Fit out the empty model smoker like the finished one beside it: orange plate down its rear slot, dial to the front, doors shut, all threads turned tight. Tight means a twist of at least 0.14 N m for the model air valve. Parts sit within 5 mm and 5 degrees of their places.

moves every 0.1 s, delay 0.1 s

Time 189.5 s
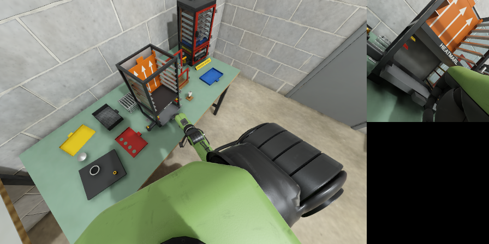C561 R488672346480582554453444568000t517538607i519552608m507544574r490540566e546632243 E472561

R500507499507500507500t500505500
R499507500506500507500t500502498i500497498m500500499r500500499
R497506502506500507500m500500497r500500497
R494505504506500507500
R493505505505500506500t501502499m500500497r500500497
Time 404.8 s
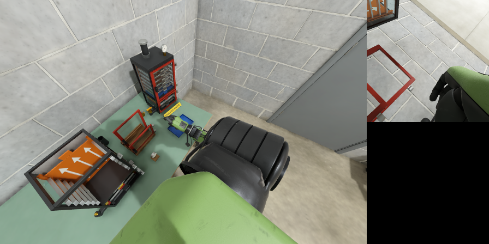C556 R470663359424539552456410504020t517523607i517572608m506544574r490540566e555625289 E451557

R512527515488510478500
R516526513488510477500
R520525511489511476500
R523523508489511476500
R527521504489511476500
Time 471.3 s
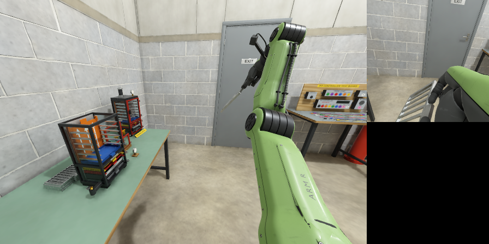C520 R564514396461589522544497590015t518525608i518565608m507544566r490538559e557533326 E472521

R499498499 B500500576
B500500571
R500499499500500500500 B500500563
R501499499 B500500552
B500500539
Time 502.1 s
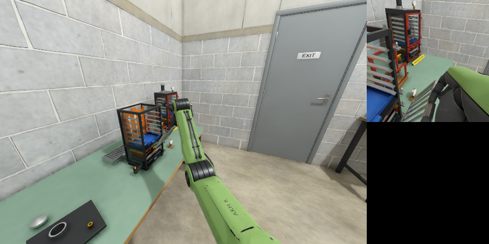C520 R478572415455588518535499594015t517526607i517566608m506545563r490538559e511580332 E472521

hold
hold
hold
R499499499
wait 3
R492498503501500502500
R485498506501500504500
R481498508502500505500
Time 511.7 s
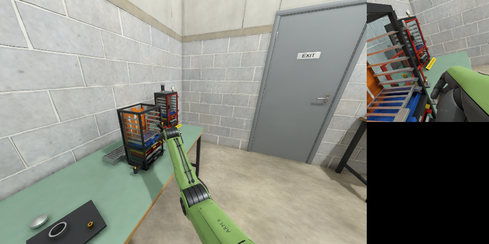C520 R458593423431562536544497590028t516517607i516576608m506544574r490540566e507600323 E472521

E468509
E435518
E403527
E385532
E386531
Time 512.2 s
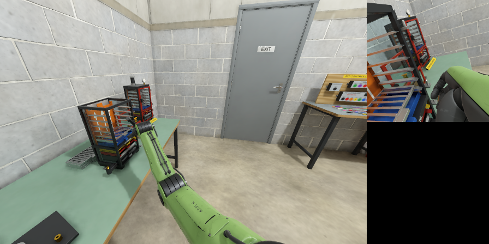C524 R408591406424562517520497598028t516517607i516576608m506544574r490540566e481598323 E457525

E407525
E441516
hold
hold
hold
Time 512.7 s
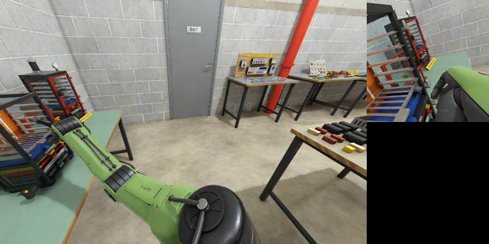C531 R347589360423562487481497598028t516517607i516576608m506544574r490540566e446596310 E435531

hold
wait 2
R498489499500500502500t500499500i500501500
R497476497501500503500
R496460495501499505500
R495452493502499507500
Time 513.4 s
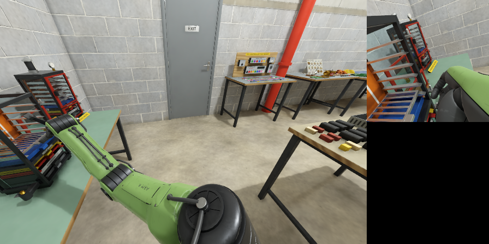C531 R345582358421560487481496598029t516516607i516577608m506544574r490540566e445594310 E435531

R496447492501499508500
R497446491501499508500
R499444491501499508500
R501445490502499508500
R502446489502499508500
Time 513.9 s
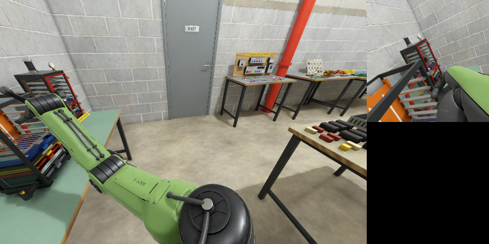C531 R344555354414549487480491598030t516516607i516577608m506544574r490540566e440584310 E435531

R503447489501499508500
R505446488501499508500
R507446487502499508500
R508447486502499508500
R509448486502499508500
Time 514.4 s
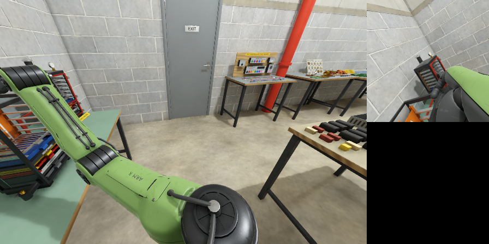C531 R346527348408537487481485597030t516516607i516577608m506544574r490540566e437573309 E435531

R511450486501499508500
R512453486501499507500
R510462488501499506500
R507473491501499504500
R503487495
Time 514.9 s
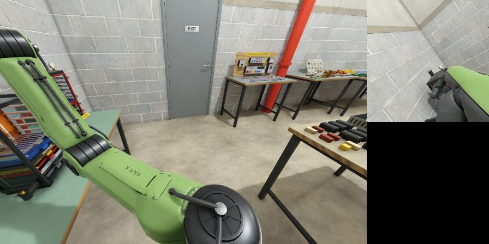C531 R351504342404526486481481596030t516516607i516577608m506544574r490540566e435562308 E435531

R501495498
R500500500
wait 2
B500500492
B500500479
R501500501 B500500462
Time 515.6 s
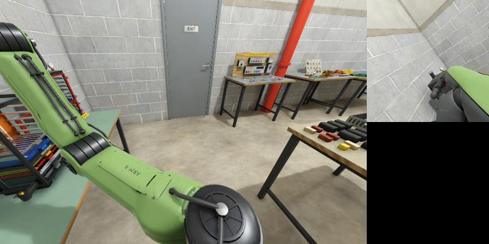C531 R352501341404525486481481596030t516516607i516577608m506544574r490540566e435560307 E435531

R502500502 B500500448
B500500437
R501500501 B500500429
B500500425
R501499500500500500500 B500500423
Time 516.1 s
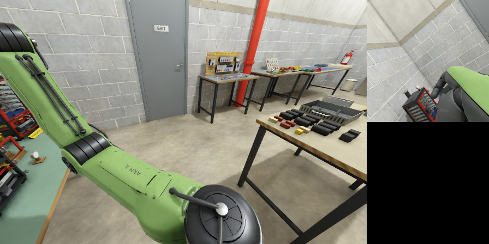C531 R352501342404525486481481596030t516516607i516577608m506544574r490540566e433560306 E435531

B500500426
B501500432
B501500442
B501500453
R499501499 B500500468
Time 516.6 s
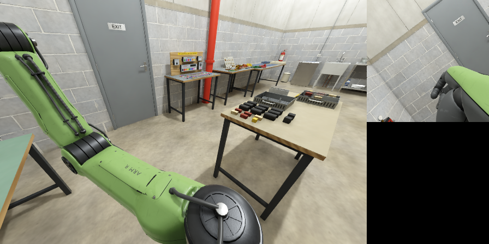C531 R352501341404525486481481596030t516516607i516577608m506544574r490540566e434560306 E435531

R499500499 B500500484
R498500498
hold
hold
hold
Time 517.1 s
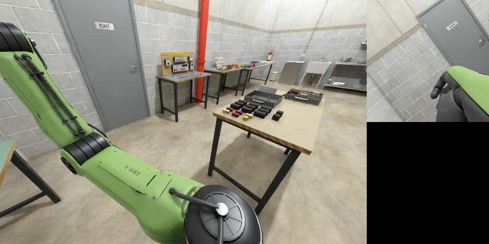C531 R352501341404525486481481596030t516516607i516577608m506544574r490540566e435560308 E435531

R500500500500500500500
B505500500
B517500500
B533500499
R496503502 B547500498
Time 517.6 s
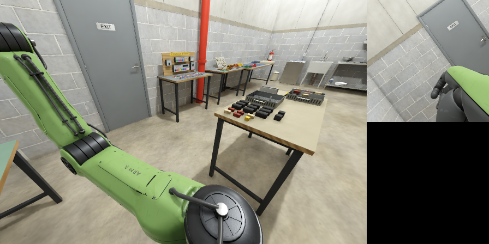C531 R351500341404525486481480596030t516516607i516577608m506544574r490540566e435560307 E435531

B557500497
B561500498
B560499498
B553499499
B543500500
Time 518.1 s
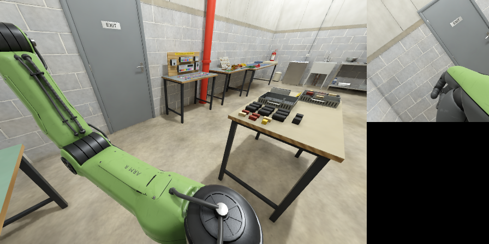C531 R352501341404525486481481596030t516516607i516577608m506544574r490540566e438560306 E435531

B528500502
B513500501
B502500503
B499500510
B499500518
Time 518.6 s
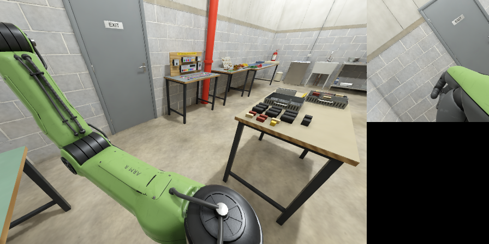C531 R352501341404525486481481596030t516516607i516577608m506544574r490540566e435560308 E435531

B500500525
R497501499 B500500531
B500500537
B500500543
B500500549
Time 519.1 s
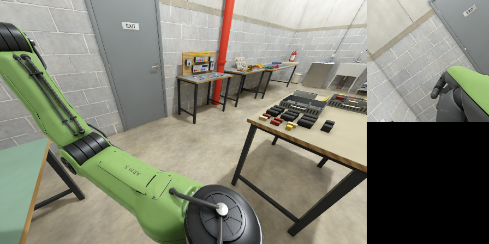C531 R351501341404525486481481596030t516516607i516577608m506544574r490540566e436560308 E435531

R499500499 B500500555
B500500560
R500500499500500500500 B500500565
R500500499 B500500569
B500500574
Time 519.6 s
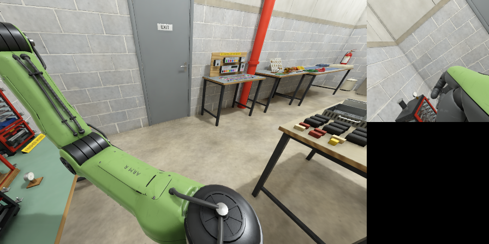C531 R351501341404525486480481596030t516516607i516577608m506544574r490540566e437560309 E435531

B500500577
B500500581
B500500584
B500500586
R499500499 B500500588
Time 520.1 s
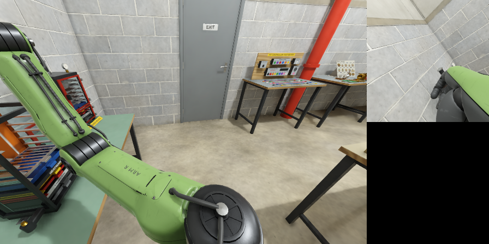C531 R351501340404525485480481596030t516516607i516577608m506544574r490540566e437560309 E435531

B499500590
B499500591
B500500591
B500500590
B500500590
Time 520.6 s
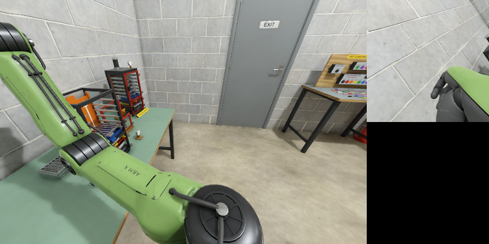C531 R351501340404525485480481596030t516516607i516577608m506544574r490540566e437560310 E435531

B500500589
B500500587
B500500584
B500500582
B500500578
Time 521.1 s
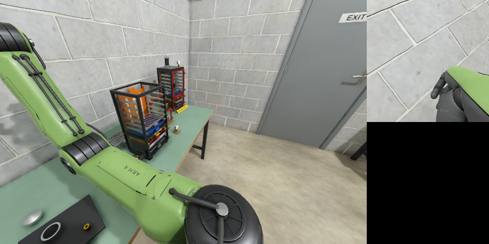C531 R351501340404525485480481596030t516516607i516577608m506544574r490540566e437560309 E435531

B500500574
R501499500 B500500570
B500500566
B500500560
B500500555
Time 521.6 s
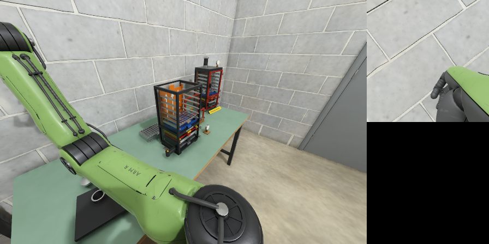C531 R351501341404525485480481596030t516516607i516577608m506544574r490540566e437559309 E435531

R501500500 B500500549
B499500543
B500500537
B500500531
R500500501 B500500524
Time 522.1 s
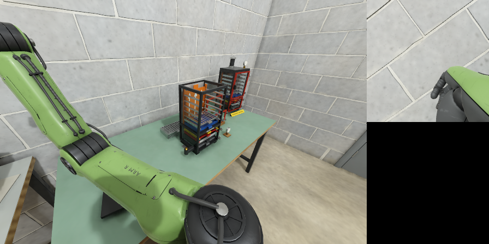C531 R351501341404525486481481596030t516516607i516577608m506544574r490540566e436560308 E435531

B500500517
R502499501 B500500510
hold
hold
hold
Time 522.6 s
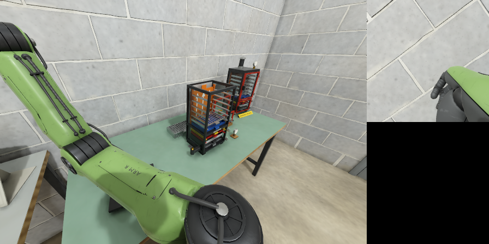C531 R352501341404525486481481596030t516516607i516577608m506544574r490540566e435560308 E435531

hold
hold
R501509509499501498500
R502520519498503495500
R504533532496505492500
R506541539496506491500
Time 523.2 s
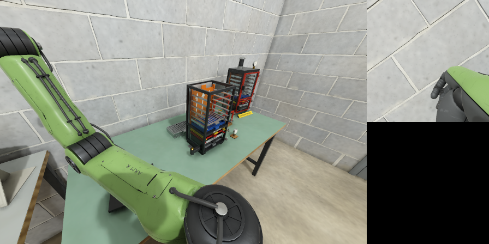C531 R352506346405529488483483597030t516516607i516577608m506544574r490540566e436561309 E435531

R510546543495507490500
R513548545495508489500
R516548545495508489500
R518549543495508489500
R521549542494508488500
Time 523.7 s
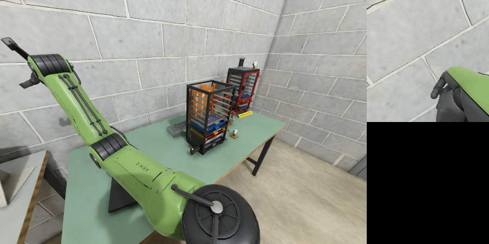C531 R358531368411545497494494600030t516516607i516577608m506544574r490540566e442568318 E435531

R524548541494508489500
R527548540495508489500
R529547539495508489500
R532546537495508489500
R535546535494508489500
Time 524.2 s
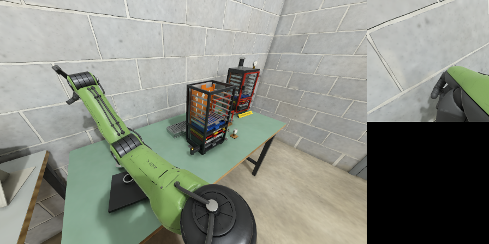C531 R371556389422562504508504600030t516516607i516577608m506544574r490540566e450574326 E435531

R538545534494509489500
R540544534494509489500
R542542532495509489500
R544542530495508489500
R547540528495509489500
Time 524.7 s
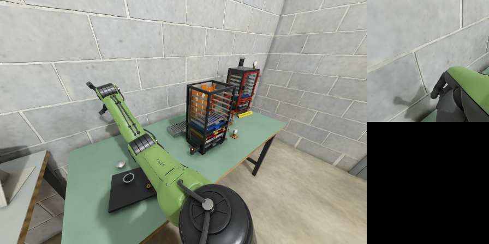C531 R391579406436576508524510596030t516516607i516577608m506544574r490540566e460580334 E435531

R549539527494509489500
R551536525494509489500
R553534523495509489500
R556533521495510489500
R557531520495510489500
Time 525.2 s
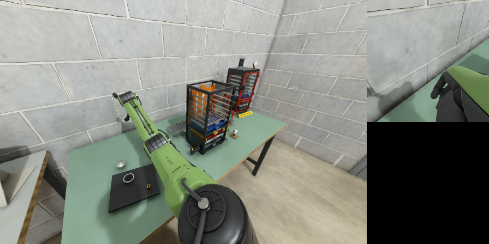C531 R417598420453588509541513590030t516516607i516577608m506544574r490540566e472584340 E435531

R559528518495510489500
R560527516495510489500
R562523514495511489500
R563521512495511490500
R564518510495511489500
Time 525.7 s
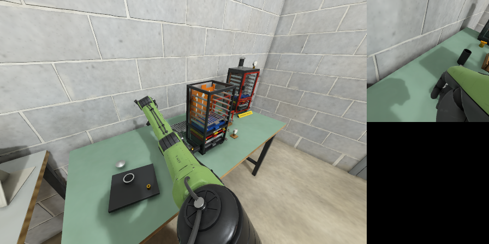C531 R448612429472596507559511580030t516516607i516577608m506544574r490540566e485586345 E435531

R565516508495511489500
R566513506495511489500
R566510505495511490500
R564506503496511490500
R560504501496511491500
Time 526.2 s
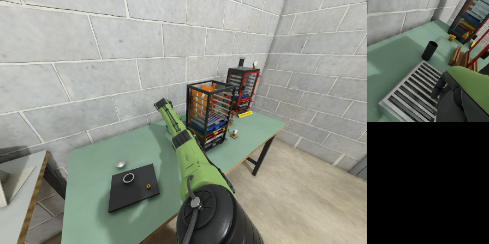C531 R482620433490600502575506566030t516516607i516577608m506544574r490540566e498585348 E435531

R547502499497508492500
R532500499498506495500
R517499499499503497500
R508499499
R502500499500500499500
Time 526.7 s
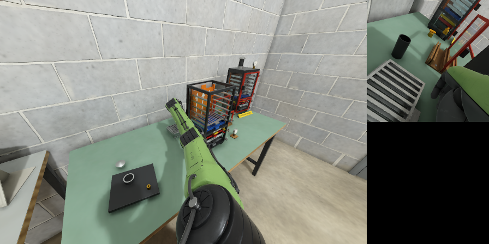C531 R501620433500600499582500557030t516516607i516577608m506544574r490540566e506583350 E435531

hold
hold
hold
R499507501
R498514502501500501500
R497520502
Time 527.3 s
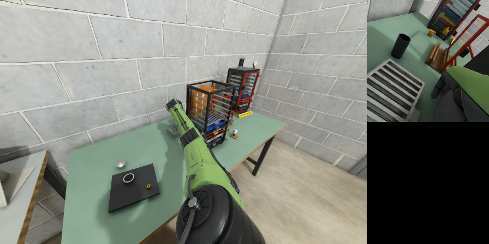C531 R501622433500600500582500557030t516516607i516577608m506544574r490540566e507584350 E435531

R498521502
R499521501501500500500
R499518501
R499511500
R500504500
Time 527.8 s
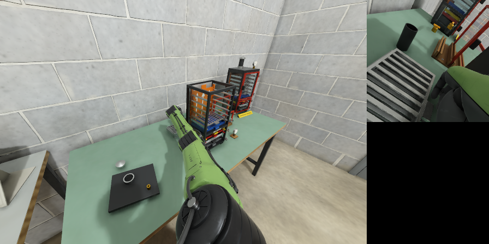C531 R500632434500600501582500557030t516516607i516577608m506544574r490540566e505587348 E435531

hold
hold
Rt500504499i500496500
Rt501505499i501495500
Rt501506500i501495500
Ri501495500
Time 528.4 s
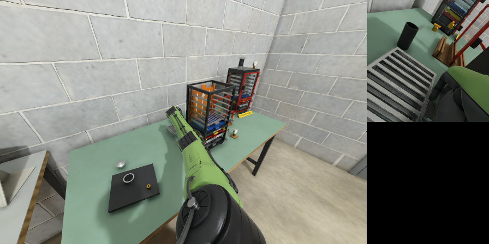C531 R500633434500600501582500557024t516520606i517573608m506544574r490540566e505587348 E435531

Rt500502500i500495500
Rt500501500i500495500
Rt500502500i500495500
Rt501503500i500501500
Ri500502500
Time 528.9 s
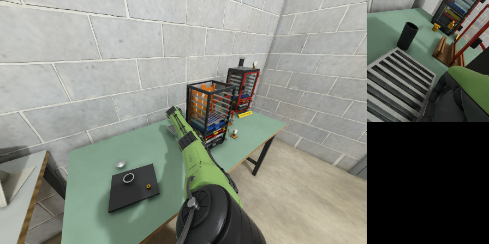C531 R500632434500600501582500557017t517524607i517566608m506544574r490540566e505587348 E435531

Rt500505498i501494497m500500499r500501499
Rt500511496i502486495m500500497r500500497
Rt501515494i503482492
Rt501516494m500500497r500500497
Rt501518493i503483492m500500497r500500497
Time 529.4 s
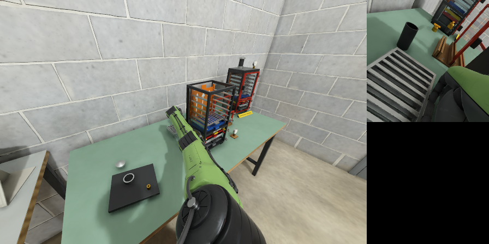C531 R500632434500600501582500557015t517525607i517566608m507544571r490540563e505587348 E435531

Rm500500497
Rm500500497r500501497
hold
Rt502517492i504482491m500500497r500501497
hold
